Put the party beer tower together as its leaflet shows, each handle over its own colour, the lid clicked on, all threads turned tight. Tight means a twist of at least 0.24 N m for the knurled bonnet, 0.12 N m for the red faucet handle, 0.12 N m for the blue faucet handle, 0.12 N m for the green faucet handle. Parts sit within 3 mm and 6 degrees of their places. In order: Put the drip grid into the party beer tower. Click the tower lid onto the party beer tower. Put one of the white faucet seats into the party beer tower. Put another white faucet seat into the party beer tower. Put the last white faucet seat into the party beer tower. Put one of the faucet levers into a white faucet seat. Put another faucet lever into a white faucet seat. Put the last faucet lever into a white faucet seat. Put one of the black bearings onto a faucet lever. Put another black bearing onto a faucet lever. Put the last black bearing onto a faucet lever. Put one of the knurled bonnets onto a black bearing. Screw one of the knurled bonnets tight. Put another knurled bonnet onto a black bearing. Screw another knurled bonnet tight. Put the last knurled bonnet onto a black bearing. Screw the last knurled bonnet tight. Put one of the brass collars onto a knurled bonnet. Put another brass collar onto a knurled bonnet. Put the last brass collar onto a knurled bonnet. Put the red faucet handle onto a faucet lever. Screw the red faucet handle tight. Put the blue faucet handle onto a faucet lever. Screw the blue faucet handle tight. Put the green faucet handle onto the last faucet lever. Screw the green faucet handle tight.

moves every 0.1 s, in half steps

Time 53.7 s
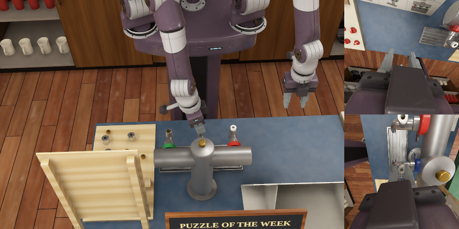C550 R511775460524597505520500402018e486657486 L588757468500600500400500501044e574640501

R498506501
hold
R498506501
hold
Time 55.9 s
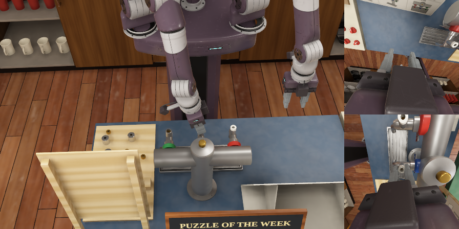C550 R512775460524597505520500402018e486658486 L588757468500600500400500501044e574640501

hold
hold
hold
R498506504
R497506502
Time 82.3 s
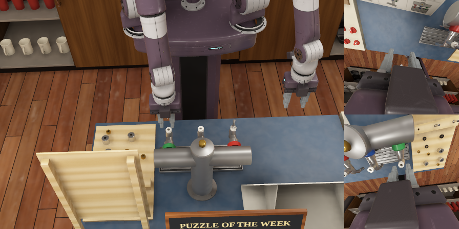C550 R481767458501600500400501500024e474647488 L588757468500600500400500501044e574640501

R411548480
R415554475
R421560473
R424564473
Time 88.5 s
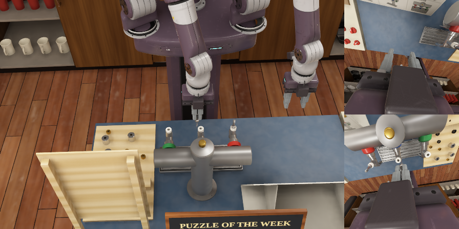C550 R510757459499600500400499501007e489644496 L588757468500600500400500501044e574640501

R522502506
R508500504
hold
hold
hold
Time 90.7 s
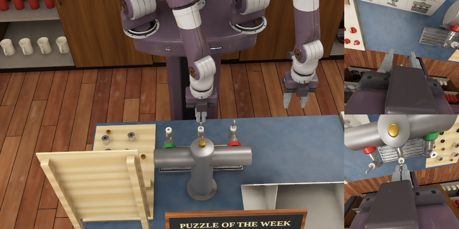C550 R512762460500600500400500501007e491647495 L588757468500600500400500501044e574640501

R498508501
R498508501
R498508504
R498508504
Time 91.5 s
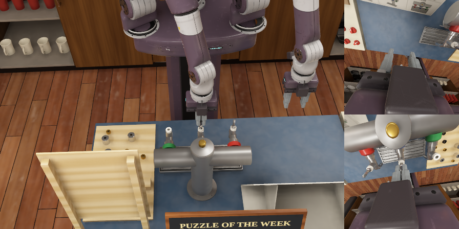C550 R512766460500600500400500501007e492650492 L588757468500600500400500501044e574640501

R497508502
R498508504
R497510502
R497510502
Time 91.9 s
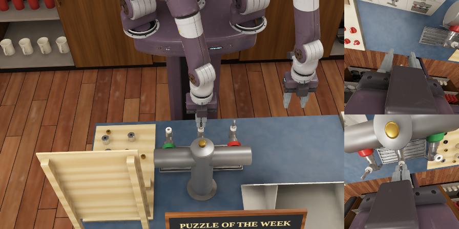C550 R512768460500600500400500501007e493652492 L588757468500600500400500501044e574640501

R497506502
R497498502
hold
hold
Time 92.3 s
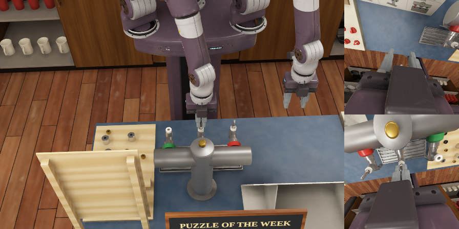C550 R512768460500600500400500501007e493652491 L588757468500600500400500501044e574640501

hold
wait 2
R497498502500500500517
hold
hold
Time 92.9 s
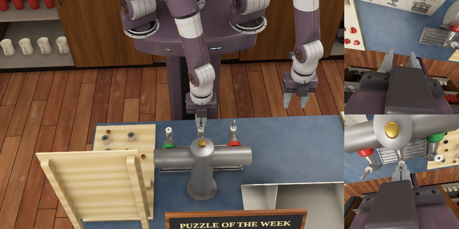C550 R512768460500600500400500501007e493652491 L588757468500600500400500501044e574640501

hold
hold
hold
hold
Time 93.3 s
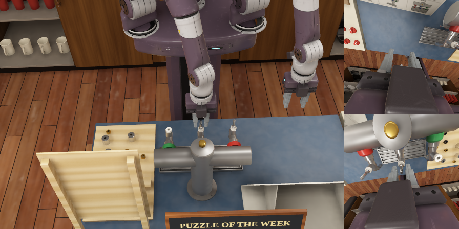C550 R511768460500600500400500501024e493652492 L588757468500600500400500501044e574640501

hold
R497478502
R490458500
R457462493
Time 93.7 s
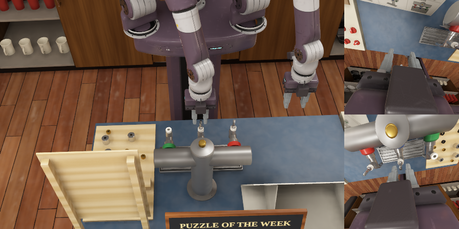C550 R510763459500600500400500501024e491648493 L588757468500600500400500501044e574640501

R422476487
R401490483
R395498483
R395506483
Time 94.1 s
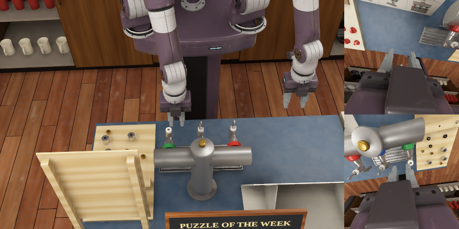C550 R489761455501600500400501501024e479645492 L588757468500600500400500501044e574640501

R398514483
R399524485
R401532483
R404540484
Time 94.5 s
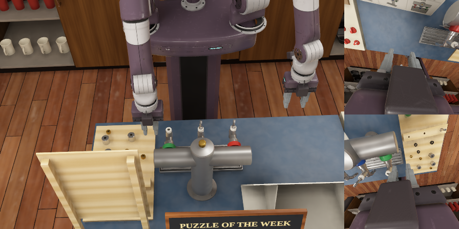C550 R467767451501600500400501501024e467648486 L588757468500600500400500501044e574640501

R407546484
R409552484
R412556485
R415558485
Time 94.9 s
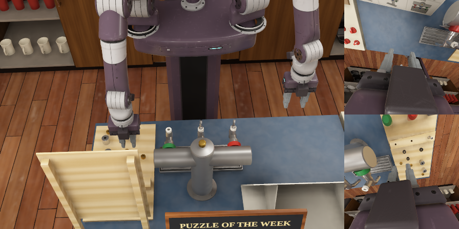C550 R448779447500600500400500501024e454658479 L588757468500600500400500501044e574640501

R415560485500500500500
R415562485
R415562485
R415562485
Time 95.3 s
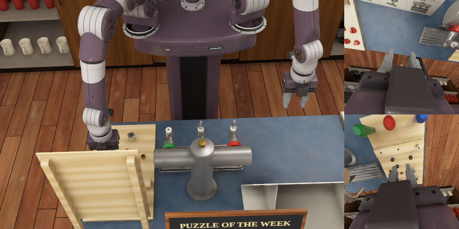C550 R429792444501600501400501501024e441672475 L588757468500600500400500501044e574640501

R419564487
R430568488
R441570490
R462560494
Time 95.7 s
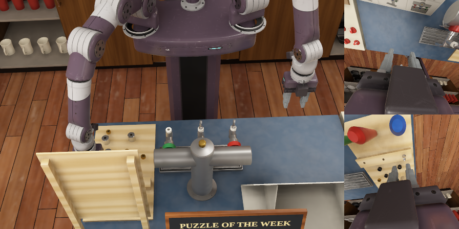C550 R415807441501600501400501501024e431688473 L588757468500600500400500501044e574640501

R480546498
R493524501
hold
hold
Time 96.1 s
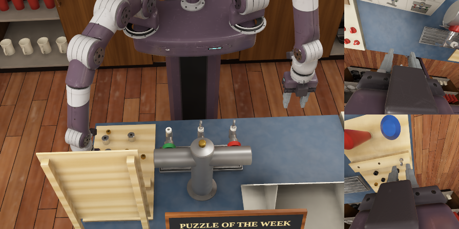C550 R413811441500600500400500501024e429694473 L588757468500600500400500501044e574640501

hold
hold
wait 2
R503498500
hold
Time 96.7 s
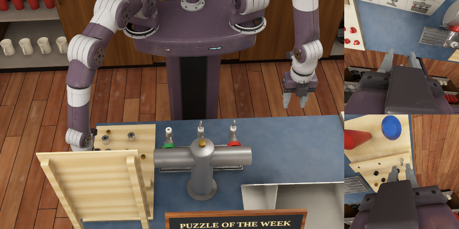C550 R414811441500600500400500501024e429694473 L588757468500600500400500501044e574640501

hold
hold
R501512502
R502526499
R502530499
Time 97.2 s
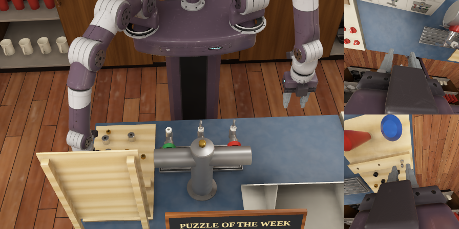C550 R414814440500600500400500501024e429697472 L588757468500600500400500501044e574640501

R501528502
R500524503
R500520503
R501512502
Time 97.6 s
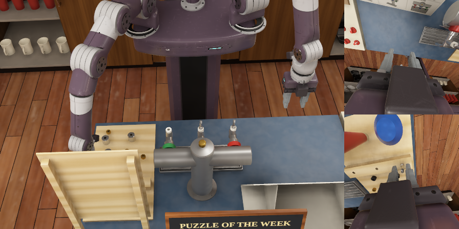C550 R414820440500600501400500501024e429703472 L588757468500600500400500501044e574640501

hold
hold
hold
R500498503498500501476
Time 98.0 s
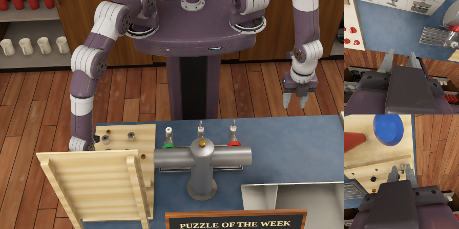C550 R414821440500600500400500501019e429704472 L588757468500600500400500501044e574640501

hold
hold
hold
hold
hold
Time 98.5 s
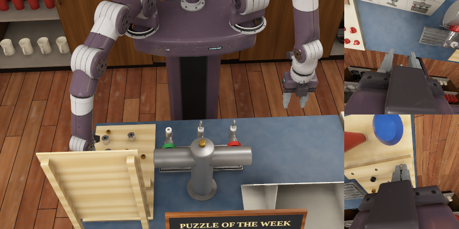C550 R414821440500600500400500501007e429704472 L588757468500600500400500501044e574640501

R501476502
R504452502
R519432508
R538420513
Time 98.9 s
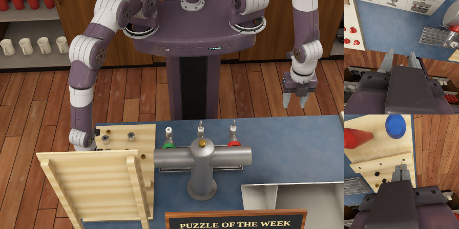C550 R417810441499600499400499501007e430694472 L588757468500600500400500501044e574640501

R559420517502498499500
R573426522
R580430524
R581430523
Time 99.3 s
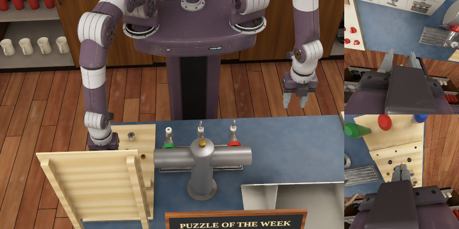C550 R432794445499600499400499500007e440676474 L588757468500600500400500501044e574640501

R580432524
R580432524
R580432524
R580432524
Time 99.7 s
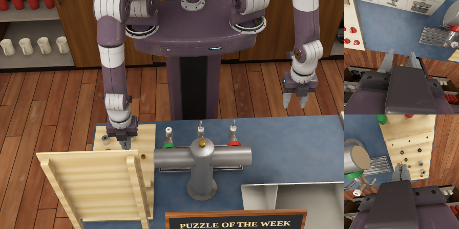C550 R450780450499600499400499500007e453661479 L588757468500600500400500501044e574640501

R580432524
R580432524
R580432524
R580434524
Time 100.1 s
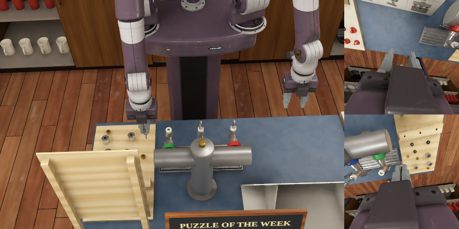C550 R467765455499600499400499500007e464648488 L588757468500600500400500501044e574640501

R581444523
R578458523502500499500
R563476519
R544492514
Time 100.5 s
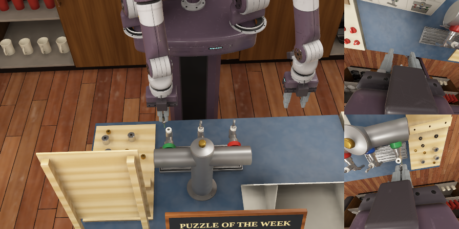C550 R482758459499600499400499500007e473642495 L588757468500600500400500501044e574640501

R525500509
hold
hold
R500498503
hold
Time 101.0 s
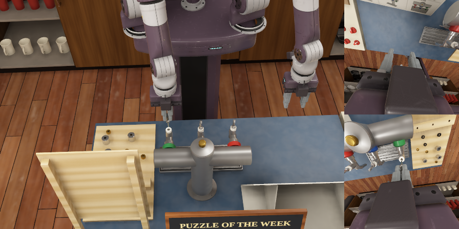C550 R484758460500600500400500500007e475642496 L588757468500600500400500501044e574640501

hold
hold
R498500501
R498504501
R498508504
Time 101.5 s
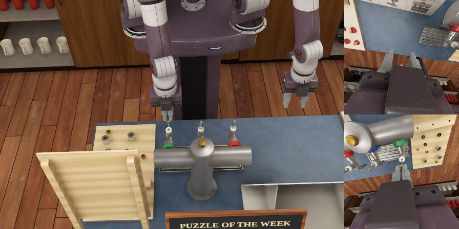C550 R484758460500600500400500500007e475642495 L588757468500600500400500501044e574640501

R498510504
R500510503
R498508501
R498508501
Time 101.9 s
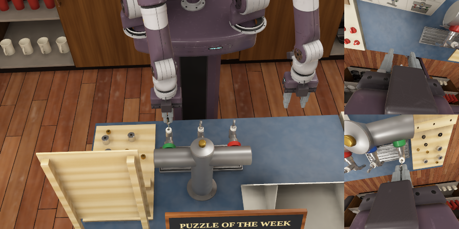C550 R484761460500600500400500500007e475643494 L588757468500600500400500501044e574640501

R498508501
R500510503
R500510503
R498508501
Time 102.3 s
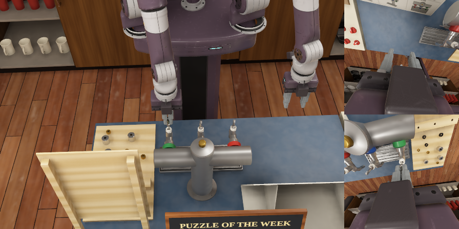C550 R485763460500600500400500500007e476645493 L588757468500600500400500501044e574640501

R498508501
R498508504
R498508504
R500510503
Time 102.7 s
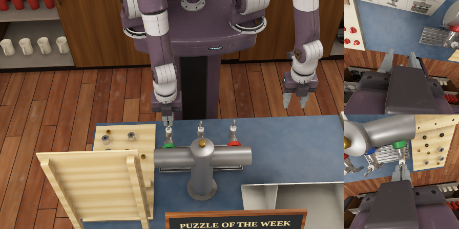C550 R484765460500600500400500500007e476646491 L588757468500600500400500501044e574640501

R500510503
R500508503
R500508503
R500510503
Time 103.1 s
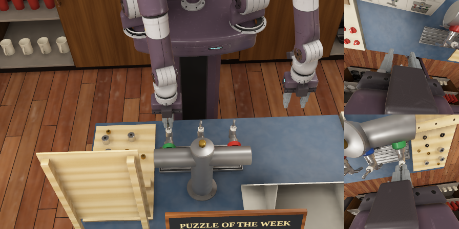C550 R484768460500600500400500500007e477648490 L588757468500600500400500501044e574640501

R500510503
R500506503
R500498503
hold
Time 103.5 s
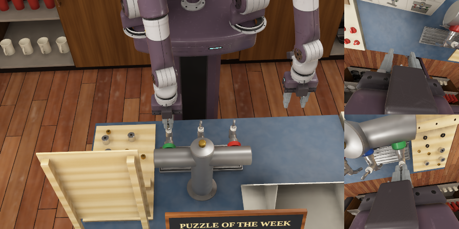C550 R484768460500600500400500500007e477649490 L588757468500600500400500501044e574640501

hold
hold
hold
hold
R501498502500500500517
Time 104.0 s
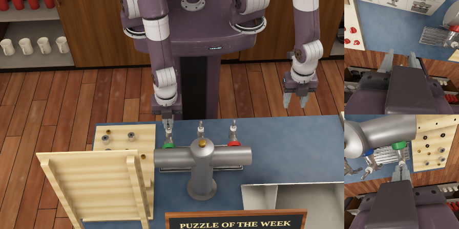C550 R484768460500600500400500500007e477649490 L588757468500600500400500501044e574640501

hold
hold
hold
hold
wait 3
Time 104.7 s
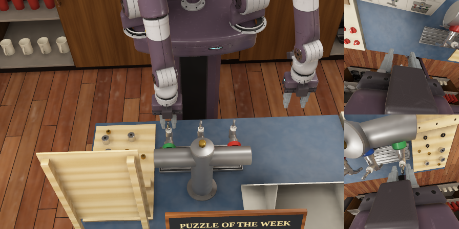C550 R485768460500600500400500500024e477649490 L588757468500600500400500501044e574640501

R497500502
hold
R497498502
hold
hold
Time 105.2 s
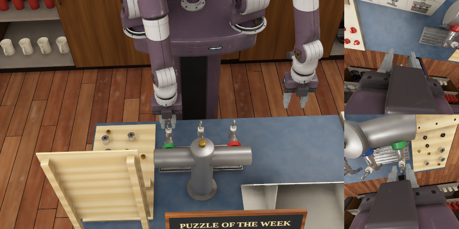C550 R484768460500600500400500500024e477649490 L588757468500600500400500501044e574640501

R498496501
R498476501
R491456502500500500509
R465452497
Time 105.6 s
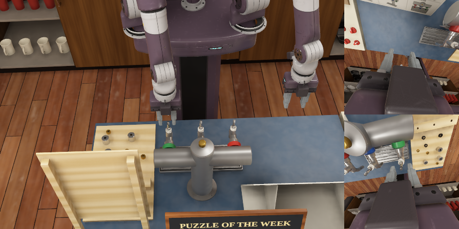C550 R483762460500600500400500500033e475645492 L588757468500600500400500501044e574640501

R437464494
R424506491
R424552491
R435582492500500500500
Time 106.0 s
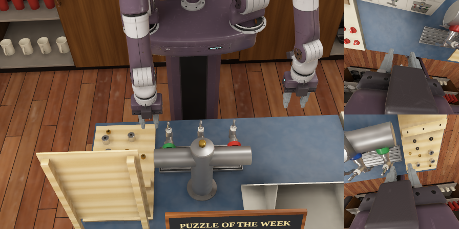C550 R467767457500600500400500500033e467646490 L588757468500600500400500501044e574640501

R447592493
R455596497
R459598499
R460598498
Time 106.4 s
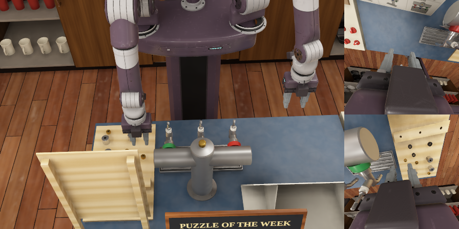C550 R458788456500600500400500500033e460662478 L588757468500600500400500501044e574640501

R462600497
R464600495
R465600497
R469598499
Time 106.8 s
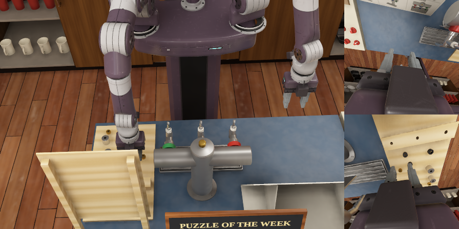C550 R450810454500600500400500500033e453682471 L588757468500600500400500501044e574640501

R474592500
R483572501
R491552502
R498526501
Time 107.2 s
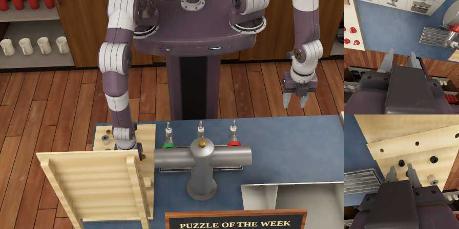C550 R447825454500600500400500500033e450698469 L588757468500600500400500501044e574640501

hold
hold
R498500501
R498500501
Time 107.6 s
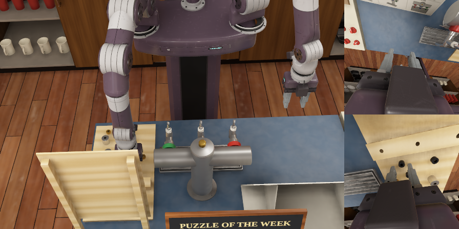C550 R447825454500600500400500500033e450699469 L588757468500600500400500501044e574640501

hold
hold
R498514501502500499500
R498530501
R498534501
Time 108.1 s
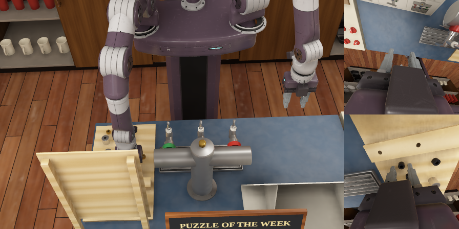C550 R446828454500600501400500500033e449703469 L588757468500600500400500501044e574640501

R498528501
R500514503
R501504502
hold
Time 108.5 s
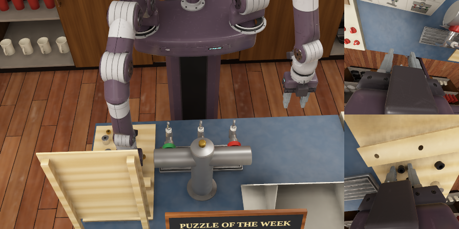C550 R446832454500600501400500500033e449707469 L588757468500600500400500501044e574640501

hold
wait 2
R498498501500500500467
hold
hold
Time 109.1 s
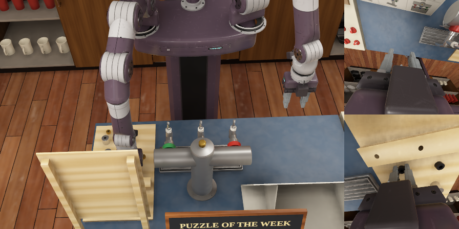C550 R446832454500600501400500500019e449707469 L588757468500600500400500501044e574640501

R501498502
hold
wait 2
R500476503
R498452501
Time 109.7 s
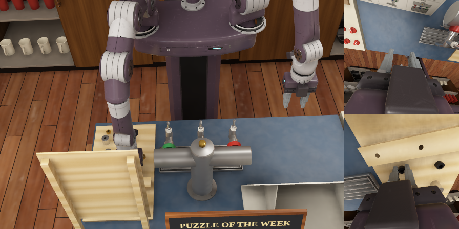C550 R446830454500600500400500500019e449705469 L588757468500600500400500501044e574640501

R503428500
R506410498
R509400495500500500500
R512398493
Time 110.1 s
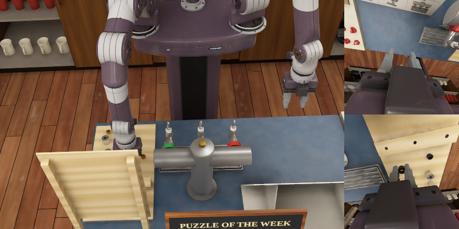C550 R447812453500600499400500500019e451687470 L588757468500600500400500501044e574640501

R519398488
R523398484
R526400482
R531402481
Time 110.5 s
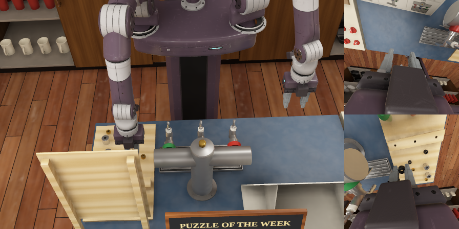C550 R452790449500600499400500500019e455668475 L588757468500600500400500501044e574640501

R542406485
R553410489
R566422494
R578434500
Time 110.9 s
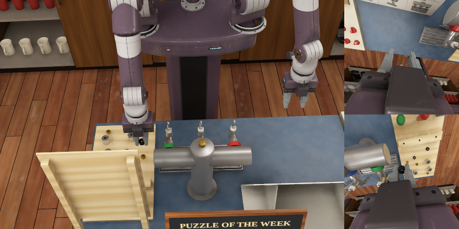C550 R464771446500600499400500500019e463654483 L588757468500600500400500501044e574640501

R587448508
R592458514
R599470519
R601480523
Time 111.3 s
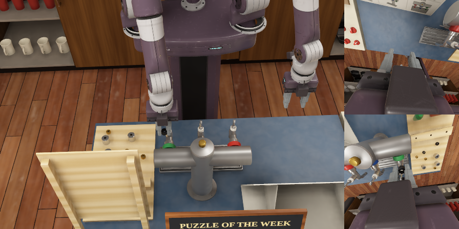C550 R484762449500600499400500500019e475648489 L588757468500600500400500501044e574640501

R600486524
R600486524500502500500
R602486524
R602486524
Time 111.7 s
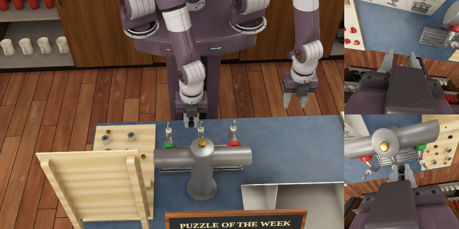C550 R506759454499600499400499501019e487648493 L588757468500600500400500501044e574640501

R601486525
R601488525
R597498521
R589504517
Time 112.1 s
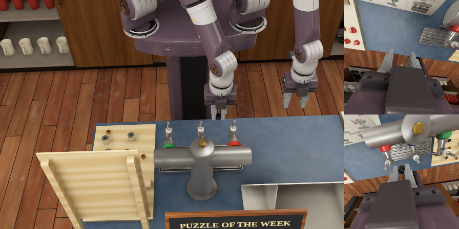C550 R528757458499600500400499501019e499650497 L588757468500600500400500501044e574640501

R567510511
R543512507
R521508504
R506502505
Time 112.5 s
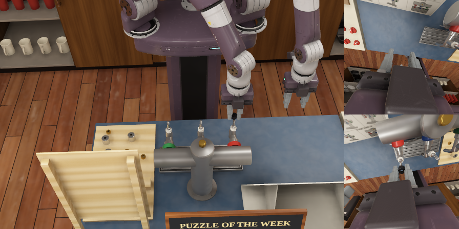C550 R539759460500600500400500501019e505654497 L588757468500600500400500501044e574640501

R501498502499500498500
hold
hold
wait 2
R497500502
